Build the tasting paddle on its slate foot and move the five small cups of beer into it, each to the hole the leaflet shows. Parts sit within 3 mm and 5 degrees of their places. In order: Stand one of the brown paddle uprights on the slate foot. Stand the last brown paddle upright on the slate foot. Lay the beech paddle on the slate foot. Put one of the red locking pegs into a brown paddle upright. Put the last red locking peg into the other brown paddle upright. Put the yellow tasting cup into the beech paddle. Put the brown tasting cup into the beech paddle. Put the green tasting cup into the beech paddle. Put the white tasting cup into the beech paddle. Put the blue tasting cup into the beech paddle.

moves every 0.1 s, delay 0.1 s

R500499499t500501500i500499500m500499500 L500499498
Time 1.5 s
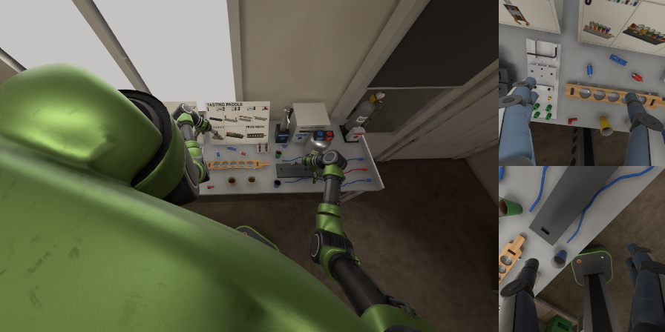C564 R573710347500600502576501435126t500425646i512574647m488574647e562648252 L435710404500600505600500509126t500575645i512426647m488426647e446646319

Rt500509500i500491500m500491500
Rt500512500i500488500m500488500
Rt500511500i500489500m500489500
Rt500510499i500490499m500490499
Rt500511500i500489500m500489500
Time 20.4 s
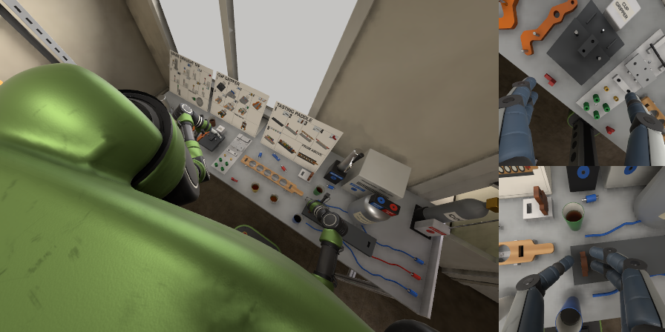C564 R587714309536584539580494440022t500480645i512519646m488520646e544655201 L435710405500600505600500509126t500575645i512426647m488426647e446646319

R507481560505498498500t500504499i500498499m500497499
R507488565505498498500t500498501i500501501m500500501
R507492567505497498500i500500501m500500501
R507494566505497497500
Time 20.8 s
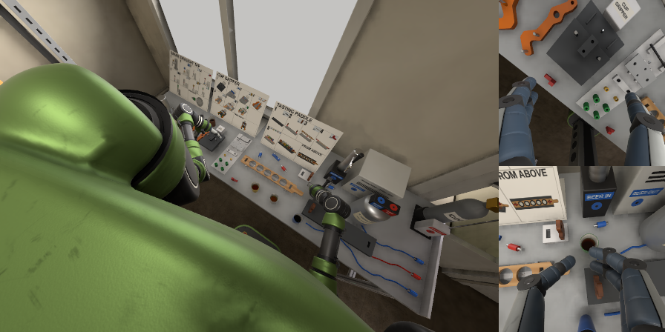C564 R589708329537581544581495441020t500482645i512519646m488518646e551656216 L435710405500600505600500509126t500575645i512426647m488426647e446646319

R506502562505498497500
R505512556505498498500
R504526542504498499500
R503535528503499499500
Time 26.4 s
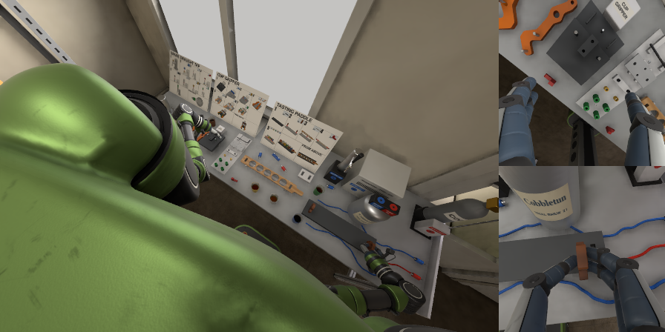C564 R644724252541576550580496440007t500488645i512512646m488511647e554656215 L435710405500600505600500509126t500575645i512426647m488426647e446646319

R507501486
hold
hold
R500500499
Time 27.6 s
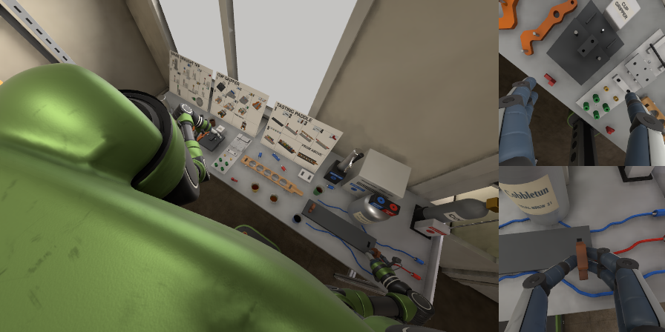C564 R647725247541577549580496440007t500488645i512512646m488511647e556656215 L435710405500600505600500509126t500575645i512426647m488426647e446646319

R504502506
R510504514499500499500
R516507524
R519509529498500499500
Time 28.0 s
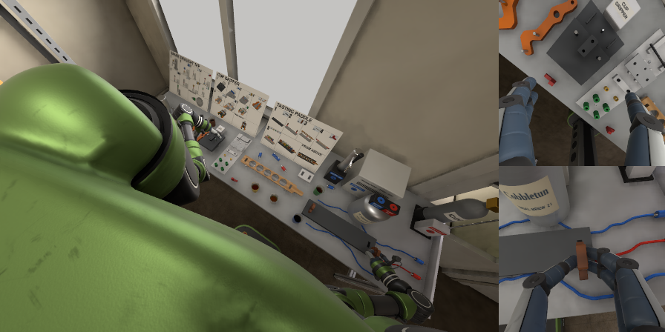C564 R649726250541577549580495440007t500488645i512512646m488511647e558656215 L435710405500600505600500509126t500575645i512426647m488426647e446646319

R516513524
R511514515
R505511507
R501506502
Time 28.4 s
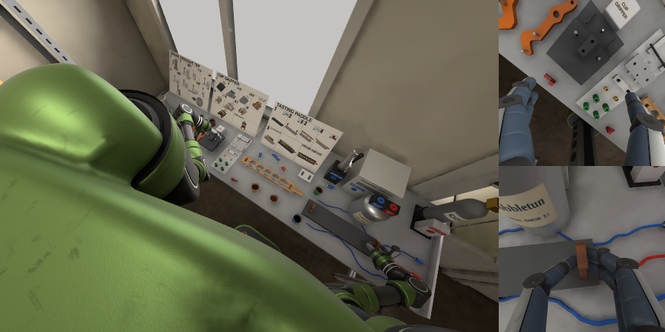C564 R653729257542577548580494440007t500488645i512512646m488511647e563655216 L435710405500600505600500509126t500575645i512426647m488426647e446646319

R500502500
hold
hold
hold
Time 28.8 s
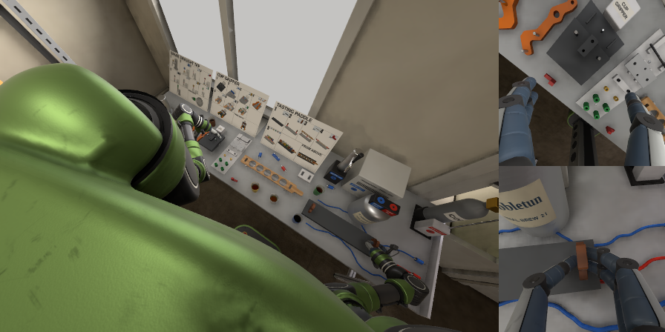C564 R654731258542577548580494440007t500488645i512512646m488511647e564655216 L435710405500600505600500509126t500575645i512426647m488426647e446646319

R500500499499500500500
R500501499
R500502499499499500500
R500504499
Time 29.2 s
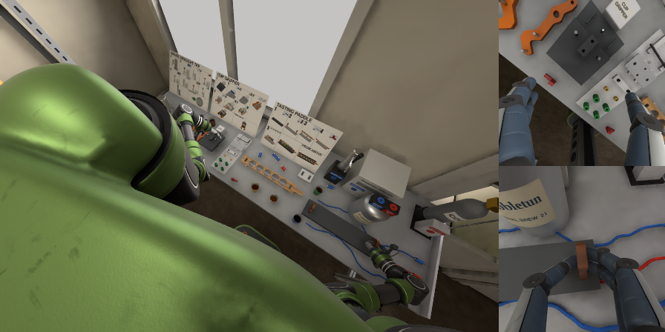C564 R654731258542578547580493440007t500488645i512512646m488511647e564655216 L435710405500600505600500509126t500575645i512426647m488426647e446646319

R500505499
R500506499
R500506499
R500506499
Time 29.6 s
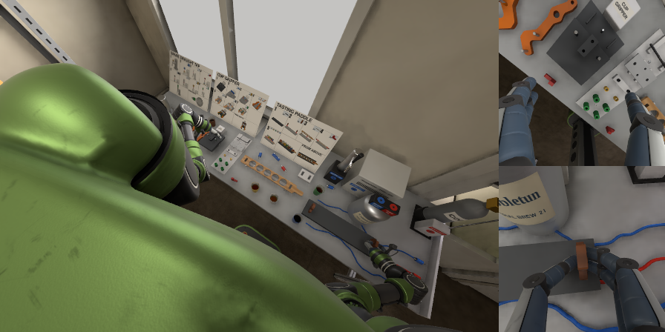C564 R654733258541578547581493441007t500488645i512512646m488511647e566655216 L435710405500600505600500509126t500575645i512426647m488426647e446646319

R500506499t500513495i500488495m500487494
R499506499
R499506499
R500506499
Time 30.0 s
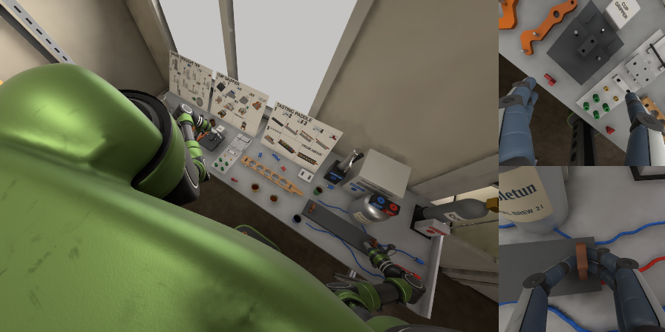C564 R654735258541578547580493441007t500487645i512511646m488511646e567655216 L435710405500600505600500509126t500575645i512426647m488426647e446646319

R500505499
hold
hold
R500500499
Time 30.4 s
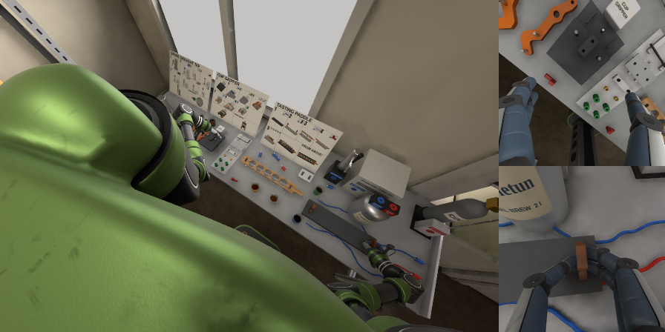C564 R654736258541578547581493441007t500487645i512511646m488511646e567655217 L435710405500600505600500509126t500575645i512426647m488426647e446646319

hold
hold
hold
hold
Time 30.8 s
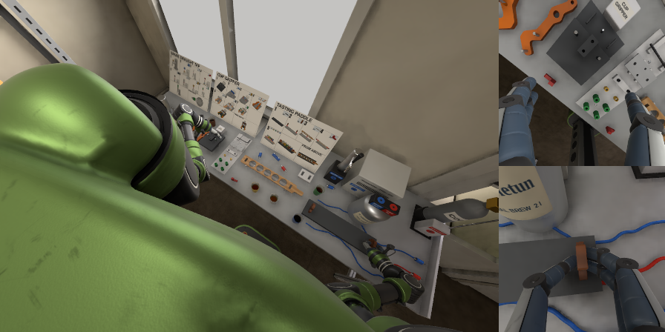C564 R654736258541578547581493441007t500487645i512511646m488511646e567655216 L435710405500600505600500509126t500575645i512426647m488426647e446646319

hold
Rt500507498i500494498m500494498
Rt500499500i500499500m500499500
Rt500498500i500502500m500501500
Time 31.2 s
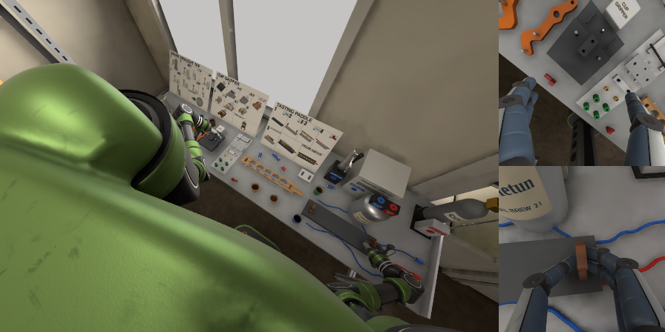C564 R654736258541578547581493441007t500487645i512511646m488511647e567655216 L435710405500600505600500509126t500575645i512426647m488426647e446646319

Rt500497500i500503500m500503500
Rt500497500i500504500m500504500
Rt500493500i500508500m500509500
Rt500494500
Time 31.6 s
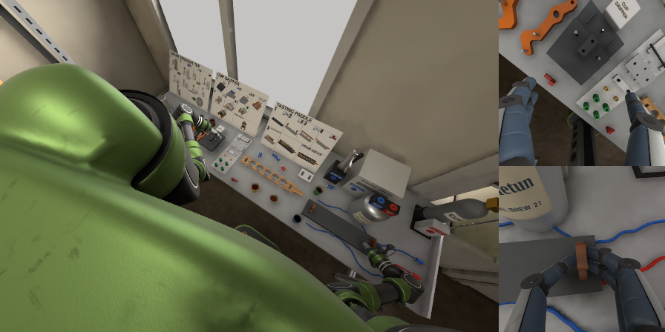C564 R654736258541578547581493441014t500483645i512515647m488514647e567655216 L435710405500600505600500509126t500575645i512426647m488426647e446646319

hold
Rm500502500
hold
hold
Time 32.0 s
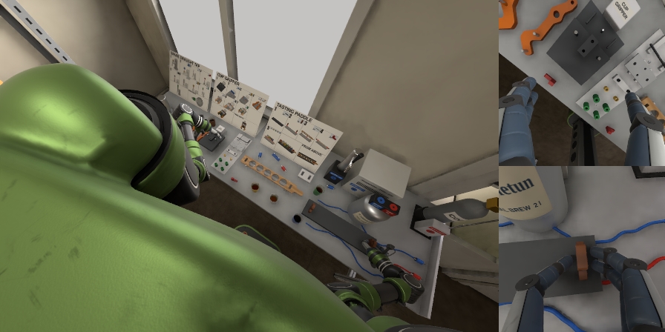C564 R654736258541578547580493441026t500478645i512521647m488521647e567655216 L435710405500600505600500509126t500575645i512426647m488426647e446646319

hold
R500491499
R500481499
R499467499
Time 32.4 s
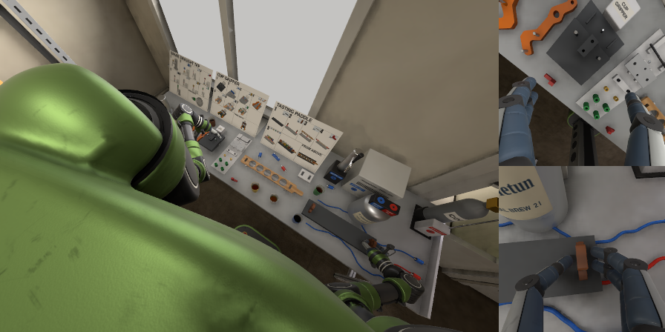C564 R654735258541578547580493441026t500478645i512521647m488521647e566655216 L435710405500600505600500509126t500575645i512426647m488426647e446646319

R498456500500501500500t500496500i500504500m500504500
R495449505500503500500t500488500i500512500m500512500
R490449512500506501500t500480500i500520500m500520500
R482460521499510503500t500480500i500521500m500521500
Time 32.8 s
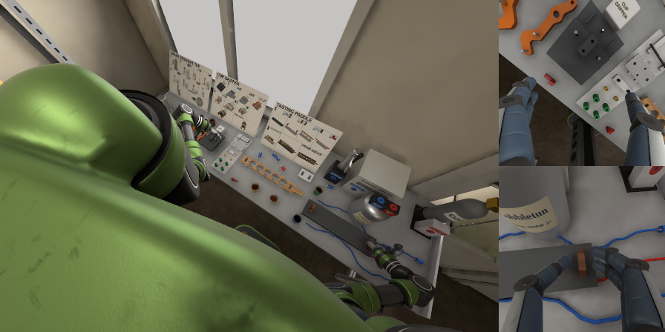C564 R653721259542578546579493439039t500471646i512527647m488527647e559656216 L435710405500600505600500509126t500575645i512426647m488426647e446646319

R475474529499515504500t500486500
R470490536499518505500
R468500540500520506500
R466506541500521506500i500501500
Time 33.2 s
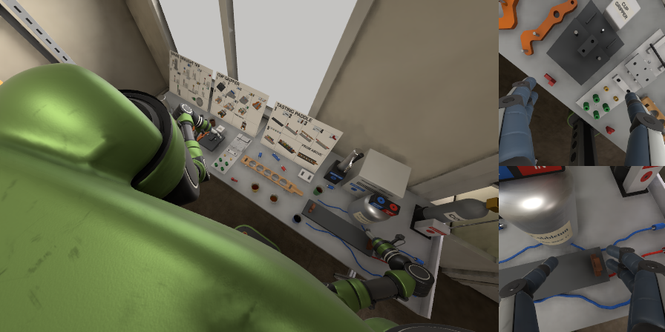C564 R646713268545581537568495427073t500455646i512545647m488544647e548656215 L435710405500600505600500509126t500575645i512426647m488426647e446646319

R466509541500522506500
R466510542499522506500
R466510542499522506500
R466510542500522506500
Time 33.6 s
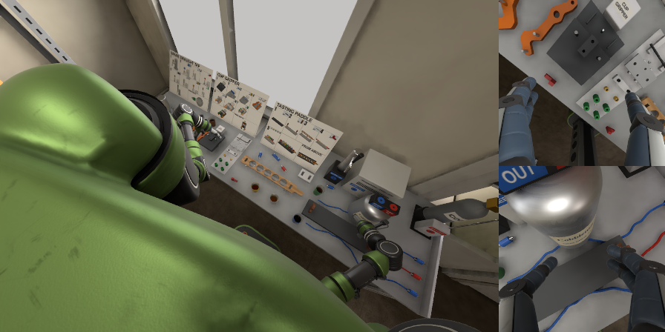C564 R635716282547585523548497412074t500454646i512545647m488545647e543656211 L435710405500600505600500509126t500575645i512426647m488426647e446646319

R466509542500521506500
R468508539500520505500
R472507536500518505500
R477506528501514504500
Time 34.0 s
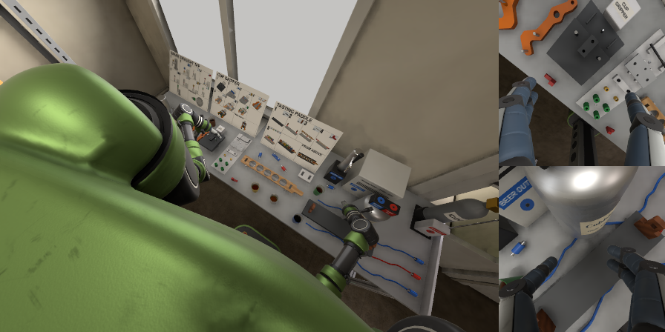C564 R624719295546588511526498403074t500454646i512545647m488545647e546656210 L435710405500600505600500509126t500575645i512426647m488426647e446646319

R484504520501510503500
R490502511
hold
R498500500500501501500
